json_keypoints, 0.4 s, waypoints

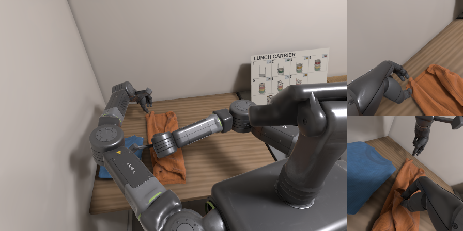R 445 190 58, 4 4 -100, 98 -18 4, 0, tips 14 39 125, 22 48 125, 7 48 126, -10 43 56, -22 42 51. L 712 172 87, -6 -18 -98, -88 47 -4, 28, tips 15 -26 124, 24 -68 125, 6 -68 125, -9 -40 66, -21 -39 60. Base. Camera -64 265 764, 69 -20 -69, -32 -95 -4
{"right": {"points": [439.8, 186.0, 178.3, 435.1, 192.2, 58.1, 454.7, 188.6, 58.8], "thumb": [14.4, 39.0, 125.2], "index": [22.1, 47.7, 124.8], "middle": [7.4, 48.0, 125.7], "ring": [-10.4, 43.2, 56.0], "little": [-22.0, 41.7, 50.8]}, "left": {"points": [718.9, 194.3, 205.2, 691.2, 183.7, 86.6, 733.0, 161.1, 88.3], "thumb": [15.2, -25.7, 123.8], "index": [24.1, -68.2, 125.5], "middle": [6.5, -68.2, 125.1], "ring": [-9.5, -39.9, 66.4], "little": [-21.0, -38.7, 60.0]}, "base": [0.0, 0.0, 0.000]}

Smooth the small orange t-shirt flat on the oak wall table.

{"right": {"points": [441.3, 191.6, 174.0, 436.5, 199.1, 53.9, 456.2, 195.5, 54.6], "thumb": [17.8, 63.6, 114.9], "index": [19.8, 37.2, 120.3], "middle": [4.8, 37.3, 119.5], "ring": [-10.5, 43.5, 55.9], "little": [-21.6, 41.7, 50.7]}, "left": {"points": [719.0, 194.2, 205.2, 691.3, 183.6, 86.5, 732.9, 161.2, 88.3], "thumb": [15.3, -25.6, 123.8], "index": [24.1, -68.3, 125.5], "middle": [6.5, -68.3, 125.1], "ring": [-9.6, -40.6, 65.7], "little": [-20.7, -38.7, 59.9]}, "base": [0.0, -0.1, 0.000]}
